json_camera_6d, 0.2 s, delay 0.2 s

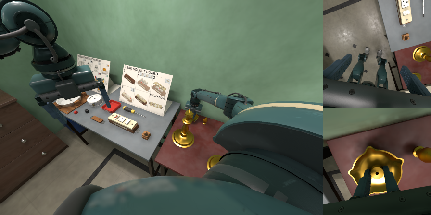R 228 64 852, 1 73 68, 90 29 -33, 28. L -222 10 329, 0 73 68, 84 -37 40, 110. Base. Camera 674, 0 -73 -68
{"right": {"position": [0.228, 0.064, 0.852], "rotation": [0.438, -0.617, 0.654, 0.899, 0.293, -0.326], "gripper": 0.028}, "left": {"position": [-0.222, 0.010, 0.329], "rotation": [-0.545, -0.571, 0.614, 0.839, -0.371, 0.399], "gripper": 0.110}, "base": [0.000, 0.000, 0.000]}

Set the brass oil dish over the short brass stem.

{"right": {"position": [0.228, -0.010, 0.783], "rotation": [0.257, -0.662, 0.705, 0.967, 0.174, -0.189], "gripper": 0.014}, "left": {"position": [-0.222, 0.010, 0.328], "rotation": [-0.545, -0.572, 0.613, 0.839, -0.371, 0.399], "gripper": 0.110}, "base": [0.000, 0.000, 0.000]}
